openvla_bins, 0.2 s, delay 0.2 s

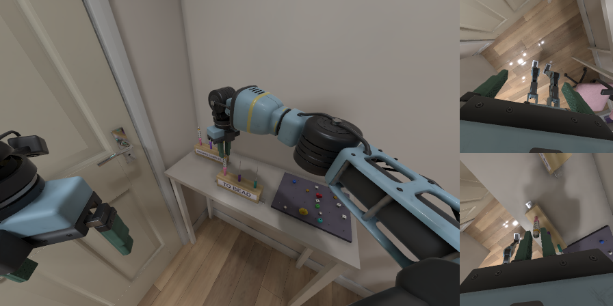R -21 1 602, 0 80 59, 81 -35 47, 18. L -210 142 211, 0 80 60, 97 -15 21, 110. Base. Camera 1337, 0 -80 -60

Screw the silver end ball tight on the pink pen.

128 128 128 128 128 128 22 128 128 128 128 128 128 255 128 128 128
